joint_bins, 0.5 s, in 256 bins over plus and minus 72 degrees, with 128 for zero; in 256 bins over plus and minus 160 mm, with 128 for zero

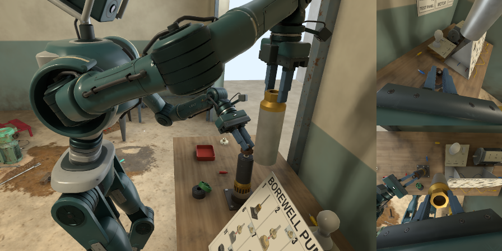R joints 116 35 -93 76 -72 107 -151, 509 -209 451, 0 0 -100, 25 -97 0, 40. L joints 34 8 -37 102 -137 69 -12, 506 -70 229, 40 -71 -58, -87 -50 1, 16. Torso joints 455. Base. Camera 267 -746 633, 6 90 -44, 100 -6 1

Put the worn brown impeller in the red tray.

128 128 128 128 128 128 128 1 132 130 131 138 128 138 138 0 128 128 128 128
